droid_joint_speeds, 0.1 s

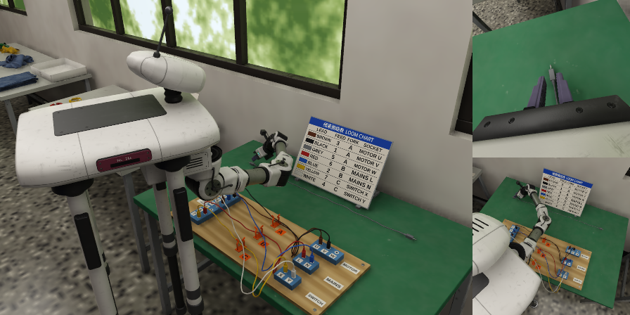R joints -10 71 -81 57 -74 56 -56, 693 561 54, -24 67 -70, 94 34 1, 21. Torso joints 674. Base. Camera -97 -1136 1080, 33 82 -48, 92 -40 -5

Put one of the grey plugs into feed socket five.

[-0.20, -0.09, 0.02, -0.26, 0.02, -0.08, -0.15, 0.81, 0.000, 0.000, 0.000, 0.00]
